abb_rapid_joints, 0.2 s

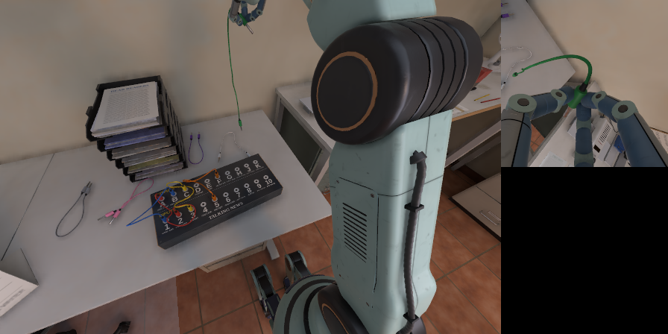R joints -2 16 43 -10 65 65, 657 -19 1287, 70 -13 -70, 27 -86 43, 6, tips 0 -22 146, 4 1 146, -6 2 148. Torso joints 150. Base. Camera 54 184 1394, 58 -21 -79, -34 -94 0
MoveAbsJ [-1.8,15.9,43.0,-9.8,65.1,65.2], vmax, fine, tool0;
g_MoveTo 5.7;
Set_thumb [0.0,-21.9,146.5];
Set_index [4.4,1.5,146.2];
Set_middle [-5.8,2.2,147.8];
Set_torso [150.0];
Set_base [0.0,0.0,0.0];

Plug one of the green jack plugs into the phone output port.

g_MoveTo 14.7;
Set_thumb [0.0,-5.1,138.6];
Set_index [-16.8,-10.2,130.2];
Set_middle [18.7,-10.5,129.9];
Set_base [0.0,0.1,0.0];
